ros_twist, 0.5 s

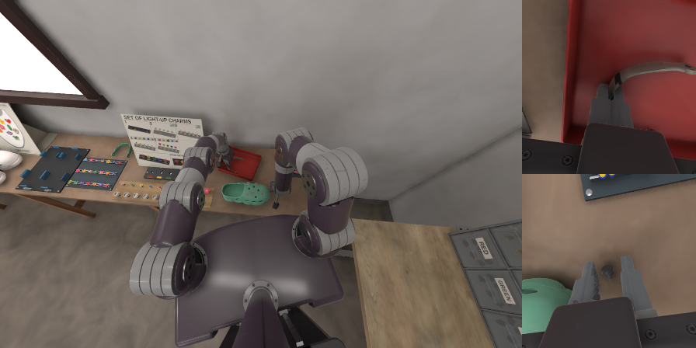R 365 -194 42, 40 -13 -91, -31 -95 -1, 27. L 597 48 26, 6 -4 -100, -54 -84 0, 3. Base. Head -13 61. Camera 7 -15 892, 47 -11 -87, -23 -97 0

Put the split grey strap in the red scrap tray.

right_twist: {linear: {x: -0.002, y: 0.004, z: 0.008}, angular: {x: -0.02, y: 0.01, z: 0.07}}
right_gripper: {position: 0.034}
left_twist: {linear: {x: 0.000, y: 0.002, z: 0.000}, angular: {x: 0.00, y: 0.00, z: 0.00}}
left_gripper: {position: 0.019}
cmd_vel: {linear: {x: 0.000, y: 0.000}, angular: {z: 0.000}}
head: {pan: 0.00, tilt: 0.00}
